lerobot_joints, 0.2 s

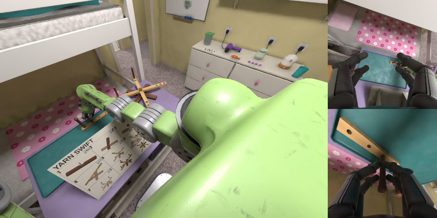R joints -6 66 -2 22 39 -79 -110, 778 -56 97, 30 30 -90, -70 71 0, 0, tips 18 -9 147, 18 5 147, -18 15 147, -18 -15 147. L joints -1 48 70 17 44 -126 149, 723 192 481, 57 0 -82, 20 -97 15, 65, tips 18 40 146, 18 -41 146, -18 -41 147, -18 41 146. Torso joints 669. Base. Head -50 52. Camera 84 -57 749, 39 -47 -79, -77 -64 0
{"right_j1.pos": -6.2, "right_j2.pos": 65.7, "right_j3.pos": -2.0, "right_j4.pos": 22.4, "right_j5.pos": 39.0, "right_j6.pos": -78.7, "right_j7.pos": -110.5, "right_grip.pos": 0, "right_thumb_x.pos": 18.4, "right_thumb_y.pos": -8.8, "right_thumb_z.pos": 147.2, "right_index_x.pos": 18.4, "right_index_y.pos": 5.5, "right_index_z.pos": 147.2, "right_middle_x.pos": -18.4, "right_middle_y.pos": 15.5, "right_middle_z.pos": 147.1, "right_ring_x.pos": -18.4, "right_ring_y.pos": -15.3, "right_ring_z.pos": 147.1, "left_j1.pos": -0.5, "left_j2.pos": 48.4, "left_j3.pos": 70.4, "left_j4.pos": 17.0, "left_j5.pos": 44.2, "left_j6.pos": -125.7, "left_j7.pos": 149.1, "left_grip.pos": 52, "left_thumb_x.pos": 18.4, "left_thumb_y.pos": 40.5, "left_thumb_z.pos": 146.3, "left_index_x.pos": 18.4, "left_index_y.pos": -40.7, "left_index_z.pos": 146.1, "left_middle_x.pos": -18.4, "left_middle_y.pos": -41.0, "left_middle_z.pos": 146.8, "left_ring_x.pos": -18.4, "left_ring_y.pos": 40.7, "left_ring_z.pos": 146.1, "t1.pos": 669.4, "forward.pos": 0.0, "left.pos": 0.0, "turn_left.pos": 0.0, "pan.pos": -50.2, "tilt.pos": 52.0}

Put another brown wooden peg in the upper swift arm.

{"right_j1.pos": -6.2, "right_j2.pos": 65.7, "right_j3.pos": -2.0, "right_j4.pos": 22.4, "right_j5.pos": 39.0, "right_j6.pos": -78.6, "right_j7.pos": -110.5, "right_grip.pos": 0, "right_thumb_x.pos": 18.4, "right_thumb_y.pos": -4.7, "right_thumb_z.pos": 146.0, "right_index_x.pos": 18.4, "right_index_y.pos": -1.4, "right_index_z.pos": 144.3, "right_middle_x.pos": -18.4, "right_middle_y.pos": 8.5, "right_middle_z.pos": 145.1, "right_ring_x.pos": -18.4, "right_ring_y.pos": -8.3, "right_ring_z.pos": 145.1, "left_j1.pos": -0.5, "left_j2.pos": 48.4, "left_j3.pos": 70.4, "left_j4.pos": 17.0, "left_j5.pos": 44.2, "left_j6.pos": -125.7, "left_j7.pos": 149.1, "left_grip.pos": 52, "left_thumb_x.pos": 18.4, "left_thumb_y.pos": 40.6, "left_thumb_z.pos": 146.3, "left_index_x.pos": 18.4, "left_index_y.pos": -41.0, "left_index_z.pos": 146.1, "left_middle_x.pos": -18.4, "left_middle_y.pos": -41.2, "left_middle_z.pos": 146.8, "left_ring_x.pos": -18.4, "left_ring_y.pos": 41.0, "left_ring_z.pos": 146.1, "t1.pos": 669.4, "forward.pos": -0.1, "left.pos": -0.2, "turn_left.pos": 0.0, "pan.pos": -50.2, "tilt.pos": 52.0}
